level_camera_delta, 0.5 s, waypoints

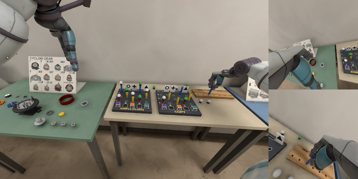R 600 431 672, 0 100 5, 7 -5 100, 2, tips 22 46 153, 33 70 154, 9 67 154. L -249 145 420, 0 100 0, 50 0 -86, 119, tips 22 14 152, 30 -130 154, 6 -130 154. Base. Camera 1352, 0 56 83, 100 0 0

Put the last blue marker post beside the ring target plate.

R417443501500500500498t501507498i499495499m499497499 L500500500 B500500500
